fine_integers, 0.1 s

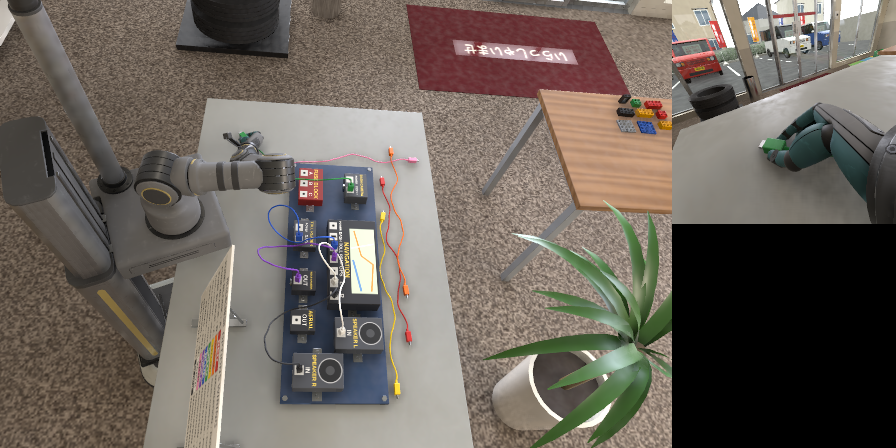R 341 313 10, -23 77 -59, 96 28 0, 6, tips 13 26 104, 13 51 105, 5 37 59. Base. Camera 88 -703 1184, 29 44 -85, 91 -40 11
34071,31267,1046,-13822,-18367,-6954,584,1308,2553,10416,1309,5098,10515,543,3698,5858,0,0,0

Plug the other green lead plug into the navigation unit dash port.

34072,31272,1052,-13821,-18367,-6956,0,1399,3711,10056,1495,3994,10123,541,3693,5611,2,2,0
